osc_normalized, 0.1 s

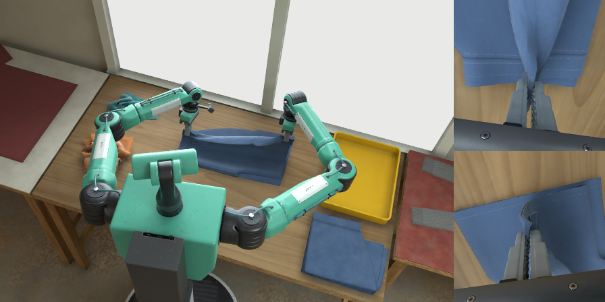R 650 -352 132, -13 2 -99, -98 17 13, 4. L 646 78 77, -29 5 -96, -94 18 29, 6. Base. Camera -662 -251 1780, 59 7 -81, 16 -99 3

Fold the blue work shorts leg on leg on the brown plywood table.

[-0.056, 0.011, 0.053, 0.003, -0.012, 0.001, 1.00, -0.020, 0.005, 0.026, -0.009, -0.025, 0.001, 0.88, 0.000, 0.000, 0.000]
